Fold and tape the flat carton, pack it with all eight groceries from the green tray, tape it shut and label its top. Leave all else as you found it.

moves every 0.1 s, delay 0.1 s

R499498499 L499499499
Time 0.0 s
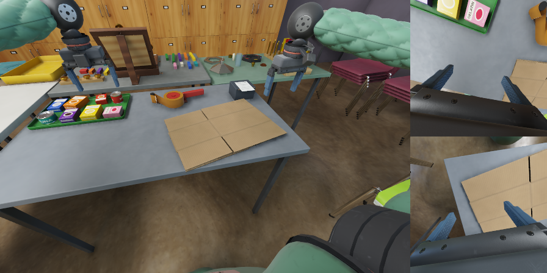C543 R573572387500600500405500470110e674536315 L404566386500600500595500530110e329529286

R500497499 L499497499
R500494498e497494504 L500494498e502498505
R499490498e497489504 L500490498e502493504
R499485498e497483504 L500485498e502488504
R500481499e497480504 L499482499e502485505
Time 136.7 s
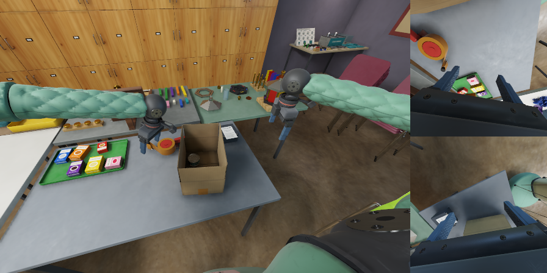C543 R580613380500600500503500400110e680565303 L433631372471596500457487410085e345541309

L451519506497513495500e473512473
L451519506497513496500e478510476
L451518506497513496500e480512476
Re497512505 L451518506498513496500e481513476
L450517507498513496500e483512478
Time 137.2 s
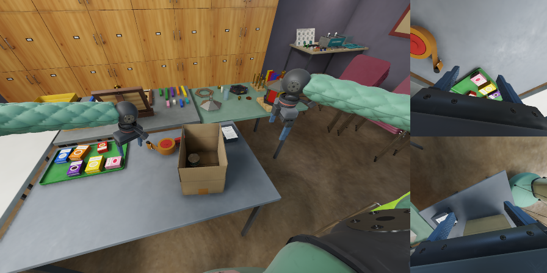C543 R580613380500600500503500400110e680565303 L407641377480598500436487424085e331546293

Re497508505 L450518507498513496500e484511479
L450521506498513495500e487514481
Re497515505 L450519506499514495500e489514480
L451516507499514496500e490512484
Re497515505 L451518506499513496500e492513488
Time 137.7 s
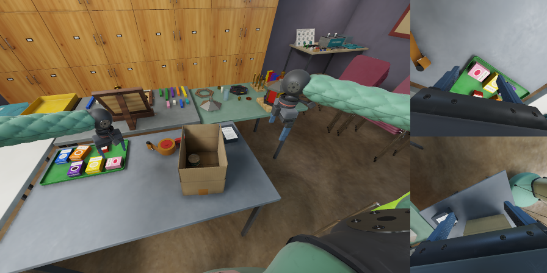C543 R580613380500600500503500400110e681564303 L381653381488599500418490444085e323553281

L450517507499513496500e494510489
L451519505499513496500e496514492
L450518506500514496500e497515494
L452517507501513496500e498514495
L455517505500512496500e500516499
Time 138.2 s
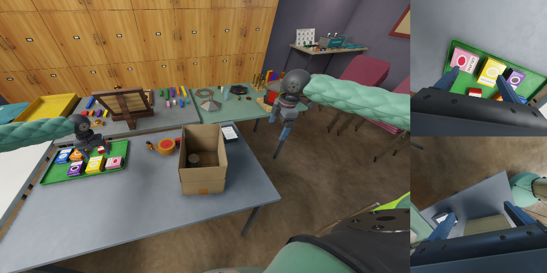C543 R580613380500600500503500400110e681565303 L355663385496600501406497465085e320558274

L462513504500511497500e502513503
Re496513506 L473510503500508498500
L485505501501504499500
hold
hold
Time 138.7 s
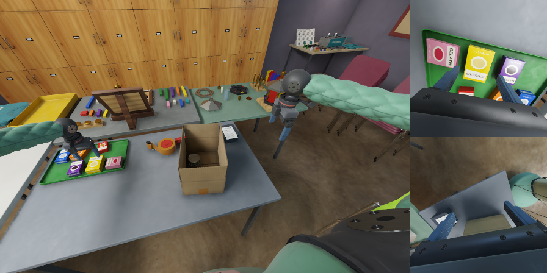C543 R581613380500600500503500400110e681564303 L342668387500600501403500477085e319562272

L500498499500500500500
hold
hold
hold
L500511499500500500496
L501523499
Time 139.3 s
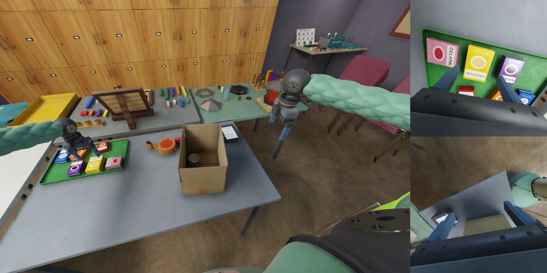C543 R581613381500600500503500400110e681564303 L342669388500600501403500477085e319563273

L501534499500501500500e509518515
L500536500e510518515
L499529499e509516513
L500517498
L500507498
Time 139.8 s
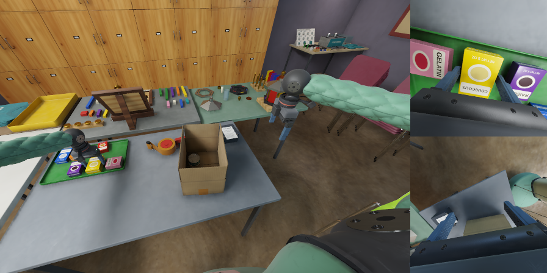C543 R581614380500600500503500400110e681564303 L343686387500600500402500478081e322570276

hold
hold
L499498499
L499499499500500500482
hold
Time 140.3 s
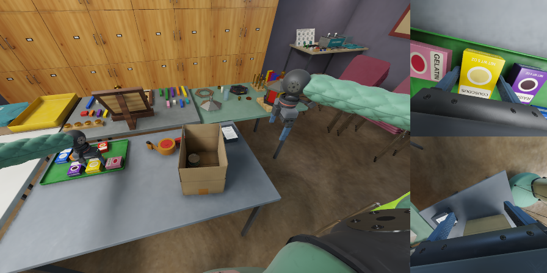C543 R581613381500600500503500400110e681564303 L343686387500600501403500478081e322571277

hold
hold
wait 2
L500497499500500500493
L500490499500500500504
L502482498
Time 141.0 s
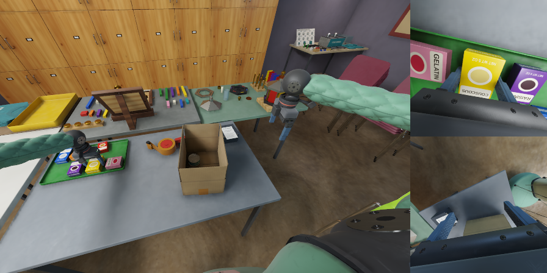C543 R581613380500600500503500400110e681564303 L343686387500600500402500478069e322570276

L509472497501498500500
L518465496500495500500e499486501
L531464495500492499500e501485506
L541469494500490499500e503488508
L548472493500489500500e504490509
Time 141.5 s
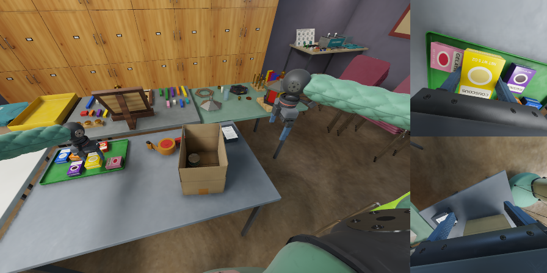C543 R581613380500600500503500400110e681564303 L353670386500600501405501469069e320561274

L550473493500488500500e506490513
L551475492499488499500e507493514
Re496513506 L551473492499488499500e508492516
L549474492500488500500e509492517
L551474492500488500500e510493519
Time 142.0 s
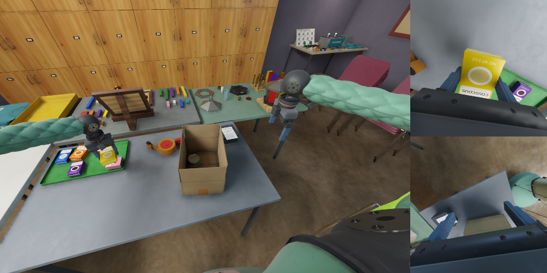C543 R581614380500600500503500400110e681565303 L380657382500600501414500449069e322556279

L550473493500488499500e512493521
L551474493500488499500e513492522
L549474492500488499500e515491524
L550474492500488500500e517491526
L550473492500488500500e518491526
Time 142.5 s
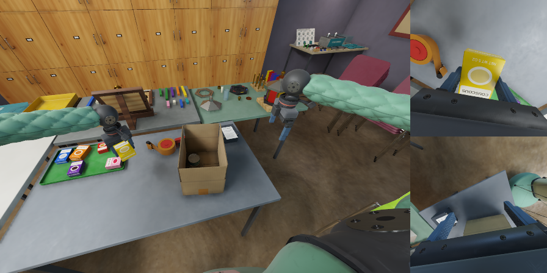C543 R580614380500600500503500400110e681565303 L408644378500600501428501430069e328550288

L550475492500488499500e519493527
Re497509505 L550473493500488499500e521491528
L550473492500488499500e523491529
L550476492500488500500e524493529
L551473493500488500500e529489532
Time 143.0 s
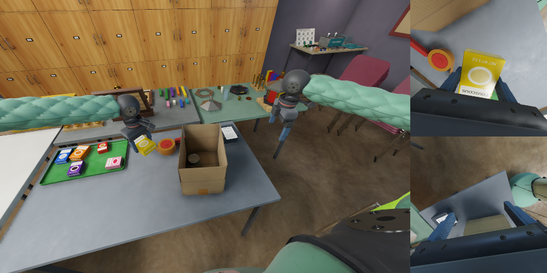C543 R580613380500600500503500400110e680565303 L435630374500600501446501416069e338543301

L550480492500488500500e528491530
L553483492500488499500e532494532
L555488492500487499500e536497534
L555493492500487499500e538501534
L554497491500487500500e540501533
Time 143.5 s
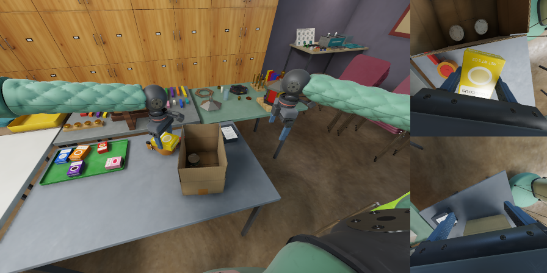C543 R580613380500600500503500400110e680565303 L463622371500600501467501406069e354539317

L555497492500487500500e543501533
L555497492500487499500e544503531
L554497491500487499500e543503528
L552498491500487499500e546505527
L546497493500488500500e542503523
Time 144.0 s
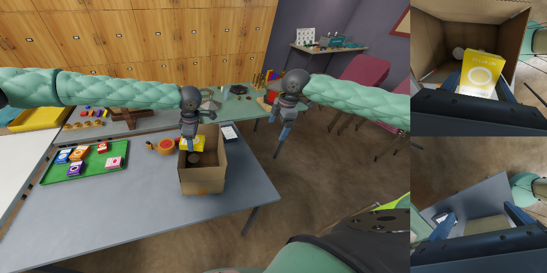C543 R580613380500600500503500400110e679565303 L493621366500600501491501400069e377538332

L535497494500491500500e533502517
L522498495501495499500
L510497497
L502497499
L499498499500500500500
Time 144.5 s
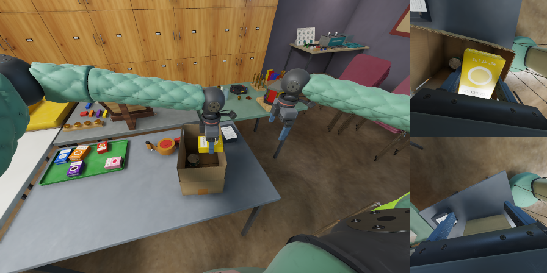C543 R579613380500600500503500400110e679566303 L507621365501600501503501400069e386538336

hold
hold
hold
L499507499
L499519499
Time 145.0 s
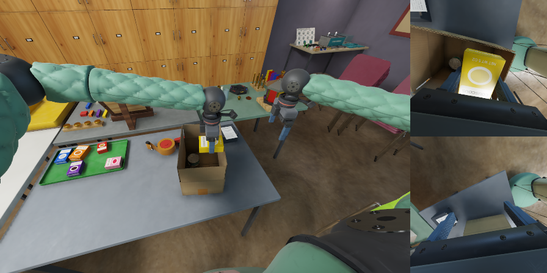C543 R579613380500600500503500400110e679565303 L507621365500600501503501400069e386539337

L499533499
L499544499e509528506
L500549498e510529506
L500549498
L500549499
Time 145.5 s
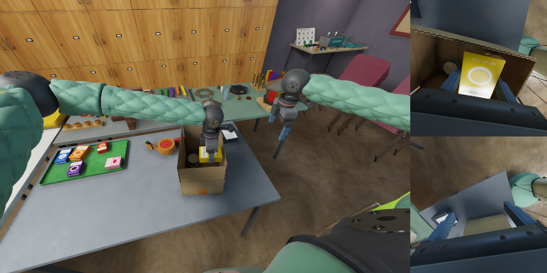C543 R579614380500600500503500400110e679566303 L507644365500600501503501400069e389553339

L499550499
L499551499e512534503
L499548499e511531502
L500545499e511532501
L500540498e510530500
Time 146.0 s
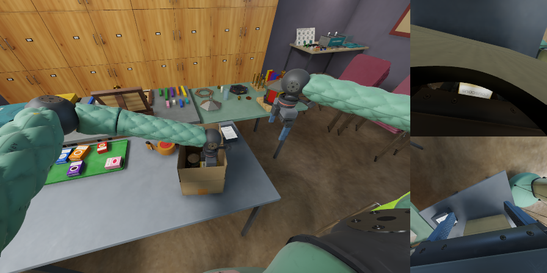C543 R579613380500600500503500400110e679566303 L507671365500600501503501400069e393570339

L499529499e508521500
L499518499e506514500
L500509499e507509501
L500505499
L499501499
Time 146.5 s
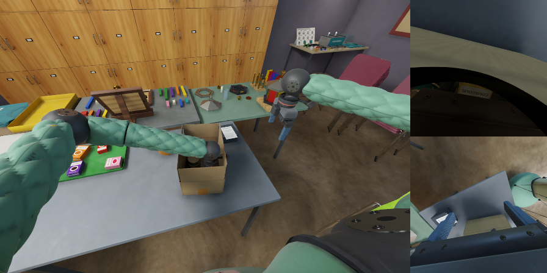C543 R579613380500600500503500400110e679566303 L507684365500600501503501400069e395576339

hold
hold
hold
L500498499500500500515
hold
hold
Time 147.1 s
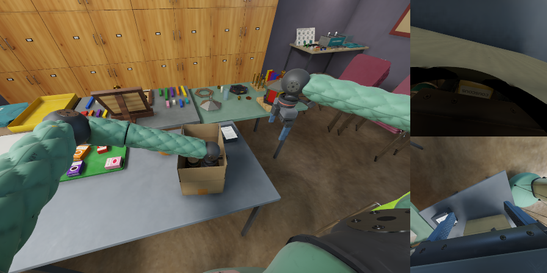C543 R579613380500600500503500400110e679566303 L507685365500600501503501400081e395576339

hold
L499495499
L499487499
L499475498
L499461498
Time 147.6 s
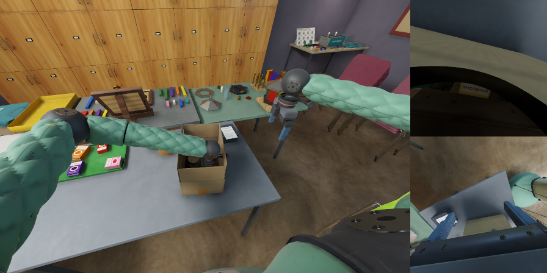C543 R579613380500600500503500400110e679566303 L507679365500600501503501400084e394573339

L499451499e497473502
L499446499e498470502
L500442498e497468501
L499443498e497470500
L500443498e497471499
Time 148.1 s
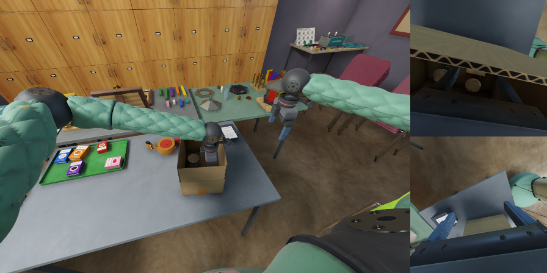C543 R579613380500600500503500400110e679566304 L507651365500600501503501400084e389555339

Re498507503 L499443498e497472498
L497446499e496472497
L493451501502500499500
L485459504506500497500
L474470508510499495500
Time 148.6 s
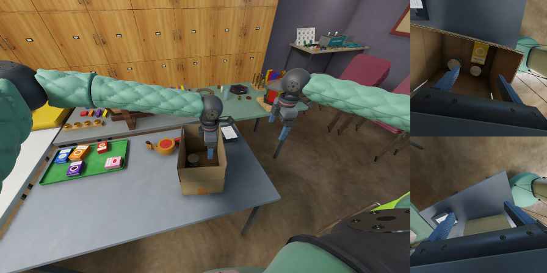C543 R579613380500600500503500400110e679566303 L504624366502600505503505400084e382540335

L465481510514500494500
L458487513516501493500
L455490514517501493500e452502469
L456491514518502493500e454506467
L457492514518503494500e455509465
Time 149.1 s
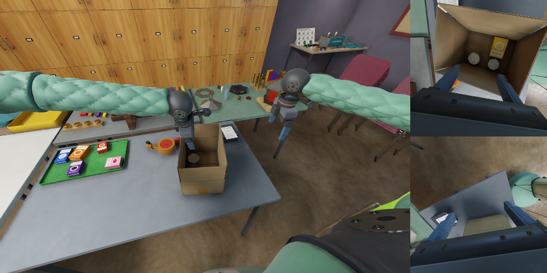C543 R580613380500600500503500400110e680566303 L483617374515593534504534406084e357538319

L457493513518504495500
L456496513518505496500
L456500513518506497500
L455505513518508498500
L454509513518509499500e467524458
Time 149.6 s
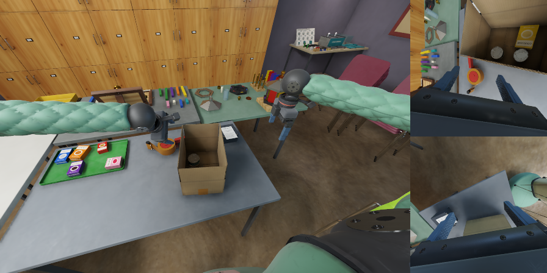C543 R580613380500600500503500400110e680565304 L460617382527576560498562422084e333548296

Re497509505 L455510513517509500500e471522459
L457510512516510501500e476520463
Re497510505 L456512512516511503500e479518463
L455511511515511504500e482513466
Re497513505 L456511510514512505500e487508470
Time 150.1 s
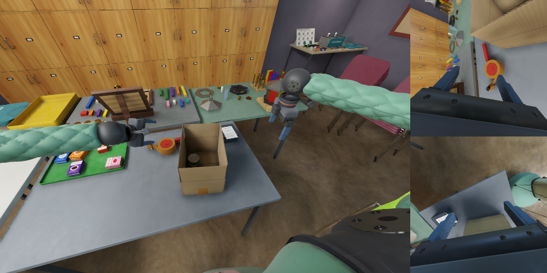C543 R580613381500600500503500400110e681564304 L436623390538557573482582446084e319557274

L456512510513513506500e488502475
L455513510511513507500
L456512510509513508500
L456513510508513510500
L455513509507514511500
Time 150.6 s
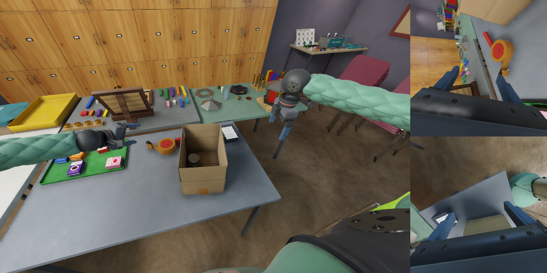C543 R581613381500600500503500400110e681565304 L412631396549548573460586470084e315552264

L455514509506514512500
L454514509504514513500
L455515508502513514500
L453515509500513515500
L454516508498512515500
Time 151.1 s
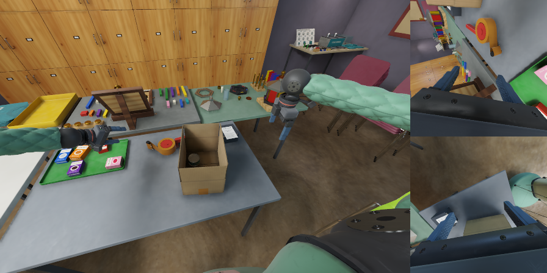C543 R581613381500600500503500400110e681565304 L388640401554556562435575490084e320533272

L453516508497511515500e519480530
L453517508496510515500e515493525
L453517507495510515500e512502522
L453517507493509516500e512506523
L453516507492508516500e512510524
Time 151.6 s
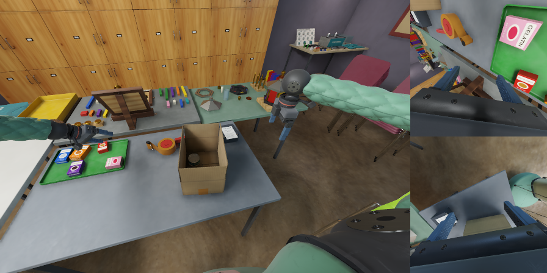C543 R580613380500600500503500400110e681565303 L362649406547575547415553500084e327528282

L453516508492507516500e514511526
L452516508491506516500e515515529
L452516508489506515500e517518530
L451516507488505515500e517524530
L451516507488504515500e516531528
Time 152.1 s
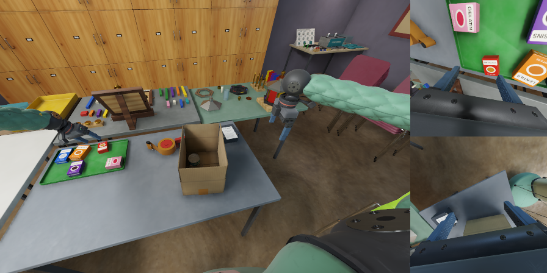C543 R581613380500600500503500400110e681564303 L337659411528592526404528504084e333533293

L451515507488503515500e515539527
L452515506488502514500e517544529
L455515506488501513500e521547529
Re496514506 L465511504490500511500e521544527
L475508502493500508500e518538521
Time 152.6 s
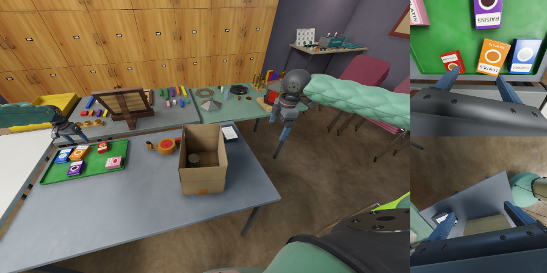C543 R581613380500600500503500400110e681564303 L312667415504600504400504504084e340551303

L486504500496500504500e514530515
hold
hold
hold
hold
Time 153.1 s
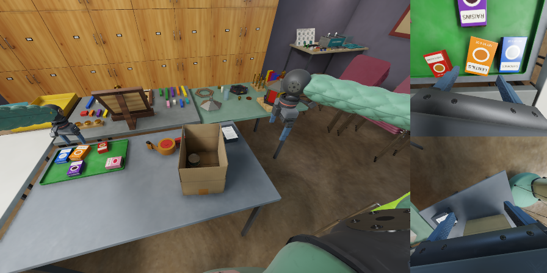C543 R581613380500600500503500400110e681564303 L309668415501600500400501503084e341556305

hold
hold
L500500499
hold
hold
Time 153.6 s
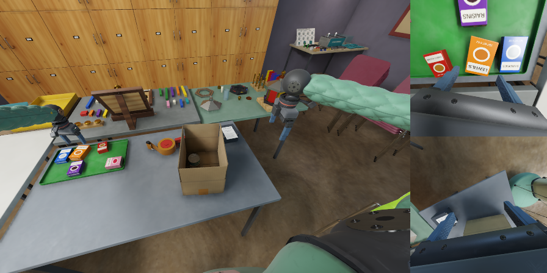C543 R581613380500600500503500400110e681564303 L309668415501600500400501503084e342556305

hold
L500510496e507522507
L500523495500501501500e507534505
L500534494e508545504
L499537495e512547507
L499529496e515536510
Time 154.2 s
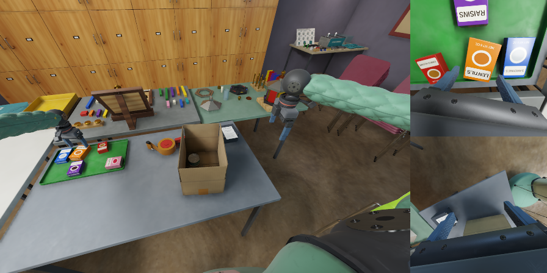C543 R580613380500600500503500400110e681565303 L309679414500600500400500504084e342569305

L501516498
L501505499501500500500
hold
hold
hold
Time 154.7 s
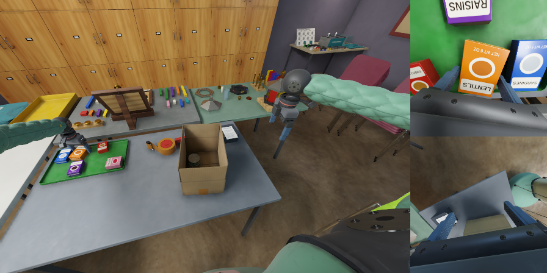C543 R581613380500600500503500400110e681564303 L309686414500600501400500504084e343572305

L500499498500500500478
hold
hold
hold
L500496499
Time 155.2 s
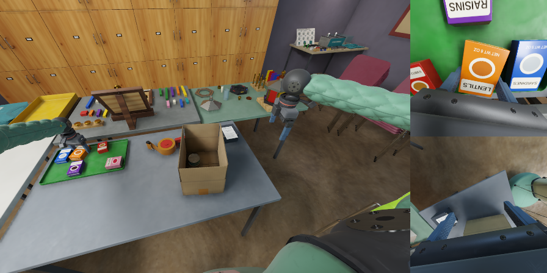C543 R581613380500600500503500400110e681564303 L309686414500600501400500504069e343572305

L500490499
L502482498
L509473495500498500504e495491496
L518467493500495500500e490486491
L530468491500492500500e491478490
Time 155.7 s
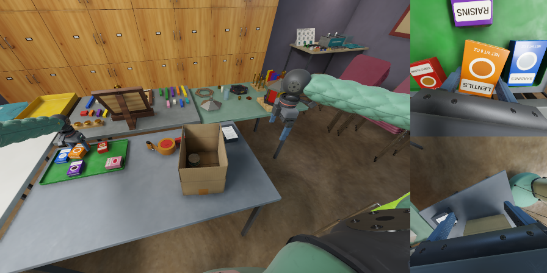C543 R581613380500600500503500400110e681564302 L312679413500600501400500502069e338564300

Re496517507 L542473488500490499500e493477493
Re495518507 L548477487499489499500e493486491
L550478487499488499500e494490492
L551480486500487499500e498485498
L552480486500487499500e501484502
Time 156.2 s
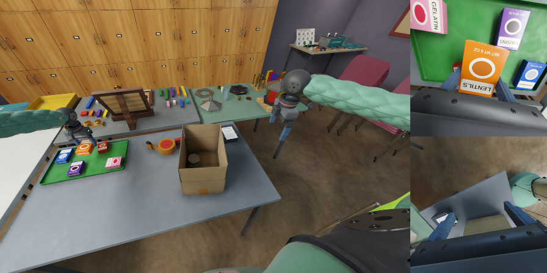C543 R581614380500600500503500400110e681565303 L335666407500600501402500482069e331551292

Re497511506 L551478486500487500500
L551480486499488500500
L551478487499488499500e502498503
L551480486499488499500e501503502
L550480485500487499500e504494505
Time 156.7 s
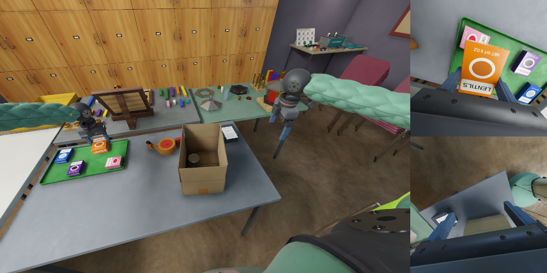C543 R580613380500600500503500400110e681564303 L363655400500600501408500460069e329543290

L549479487500488499500
L551479487500488499500
L551479487500488500500
L550479486499488500500
L551479486499488499500e515487517
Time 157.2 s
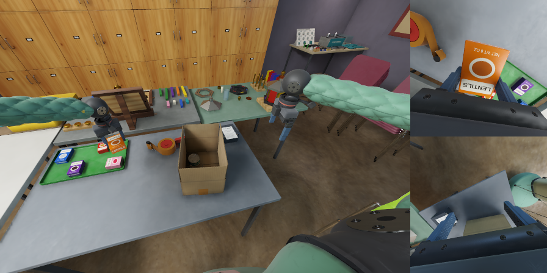C543 R580613380500600500503500400110e681564303 L390645393500600501420500440069e333535293

L549480487500488499500e516485517
L549480487500488500500
L550479487500488500500
L550479486500488499500
L550479486500488499500e522488521
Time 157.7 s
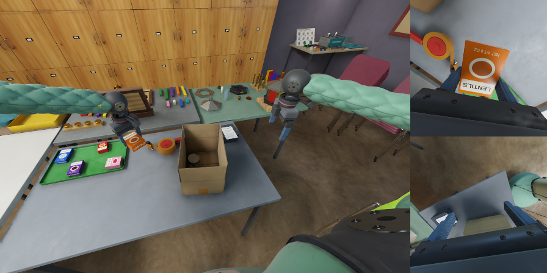C543 R580613380500600500503500400110e680564303 L417635387500600501435501424069e341526300

L551479486499488499500e524487522
L550479486499488499500e527486523
L550480486500487500500e527489523
L550484486500488500500e529491524
L552487486500488499500e533492526
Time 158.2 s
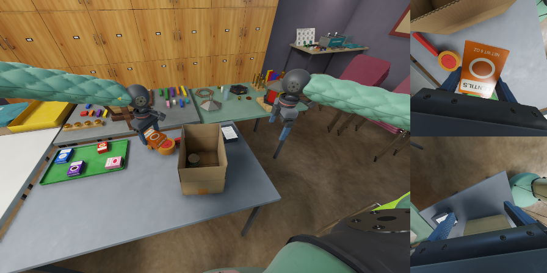C543 R580613380500600500503500400110e680565303 L444625379500600501455501411069e353517310

L552491486500487499500
L552495486500487500500
L554497485500487500500
L554497486500487499500
L553497486500487499500e544494525
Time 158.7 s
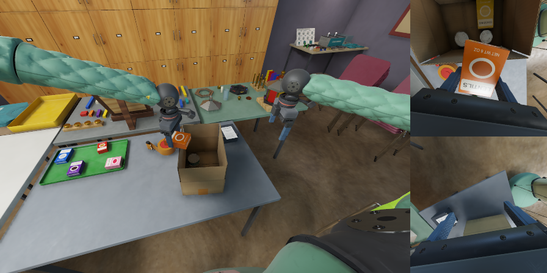C543 R580613380500600500503500400110e680565303 L473622372500600501478501402069e372512323

L551497486500488499500e550487523
L549496486500488499500e548490520
L545497487500489499500
L534498490500492500500
L520497494500495500500
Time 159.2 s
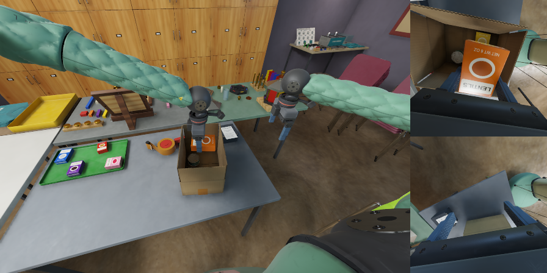C543 R579613380500600500503500400110e679565304 L499621365500600500500500400069e393506331

L509497496
L502498498501499499500
hold
hold
hold
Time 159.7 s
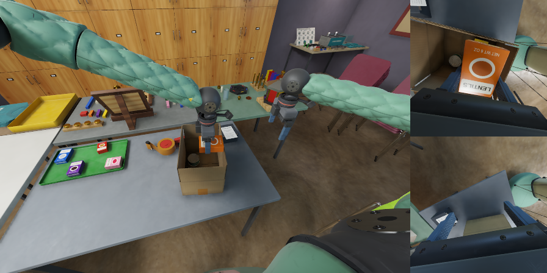C543 R579613380500600500503500400110e679565304 L503621365500600501503501400069e396506332

hold
L499508499
L499519499
L499535499
L499546499e516526515
